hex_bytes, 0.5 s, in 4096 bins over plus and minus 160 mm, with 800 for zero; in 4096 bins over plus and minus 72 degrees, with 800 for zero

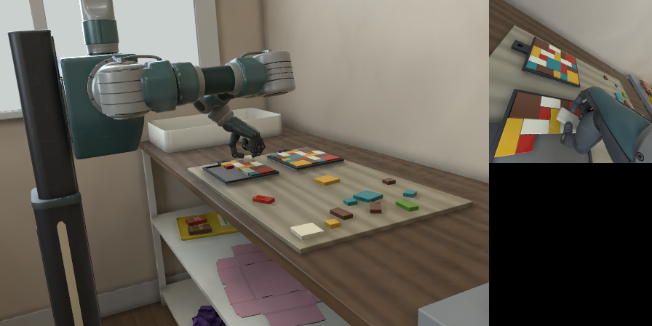R -12 342 1349, 1 100 0, 100 -1 -2, 11, tips 18 29 107, 18 64 108, 6 45 63, -10 43 56, -22 42 51. Base. Camera 400, -2 25 97, 100 7 0

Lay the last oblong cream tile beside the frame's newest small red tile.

9B74B784B80580060BFFF800800800800800800800800800800800800800800800800800800
